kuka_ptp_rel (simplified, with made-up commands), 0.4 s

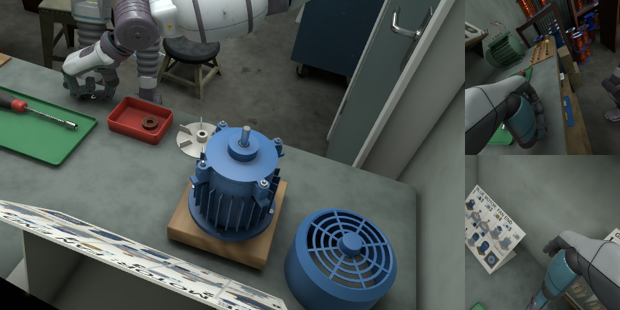R joints 84 37 -62 115 47 -97 64, 682 -70 364, 0 0 -100, 100 0 0, 119, tips 21 -14 152, 30 130 154, 6 130 155. L joints 67 52 -94 122 61 -39 -13, 400 45 0, -1 0 -100, -9 100 0, 0, tips 24 -45 133, 28 -70 135, 9 -55 81. Torso joints 539. Base. Camera 1102 328 621, -68 6 -73, -4 99 12

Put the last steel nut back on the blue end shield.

L: PTP_REL {A1 1.02, A2 0.93, A3 1.05, A4 2.16, A5 0.47, A6 -1.61, A7 1.45}
